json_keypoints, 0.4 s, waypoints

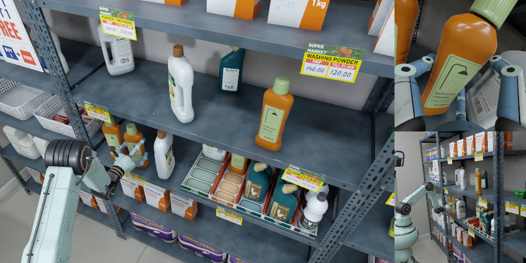R 658 174 140, 100 0 2, 0 -100 -3, 92, tips 0 -56 147, 45 29 148, -45 29 147. Base. Camera -38 -436 1071, 66 30 -69, 41 -91 0
{"arm": {"points": [537.8, 174.4, 136.7, 657.8, 230.5, 141.1, 657.7, 118.1, 138.1], "thumb": [0.0, -55.7, 147.1], "index": [44.6, 28.7, 147.6], "middle": [-45.3, 29.2, 147.4]}, "base": [0.0, 0.0, 0.000]}

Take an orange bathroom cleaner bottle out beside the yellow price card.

{"arm": {"points": [537.0, 173.9, 133.6, 657.0, 222.6, 137.8, 656.9, 124.8, 135.0], "thumb": [0.0, -25.7, 143.1], "index": [31.0, 6.8, 144.6], "middle": [-33.2, 13.0, 145.5]}, "base": [0.2, 0.2, 0.000]}
